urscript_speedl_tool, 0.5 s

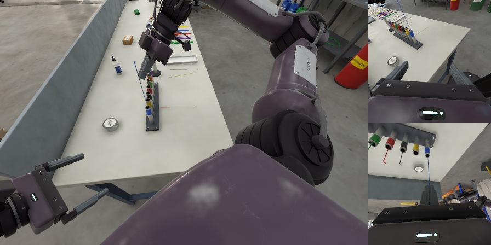R -135 278 399, -55 79 -27, 44 0 -90, 1. L -246 382 110, 50 56 66, 68 23 -70, 110. Camera 550, 0 80 59, 100 0 0

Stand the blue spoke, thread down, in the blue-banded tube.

speedl(in_tool([0.017, -0.003, 0.023, 0.00, 0.00, 0.00]), a=5) # right
rq_move(255) # right
speedl(in_tool([0.000, 0.000, 0.000, 0.00, 0.00, 0.00]), a=5) # left
rq_move(0) # left
